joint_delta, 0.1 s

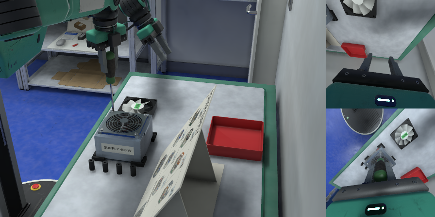R joints 114 32 -105 121 -73 78 -64, 451 -81 263, 1 0 -100, 52 85 1, 29. L joints 92 51 -97 128 53 -76 79, 563 183 202, 57 -5 -82, 8 100 0, 50. Torso joints 681. Base. Camera 860 -1146 795, -19 84 -52, 98 22 0

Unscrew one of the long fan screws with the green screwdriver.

R479503521500486518237471 L501500501500502500499500 T499 B500500500
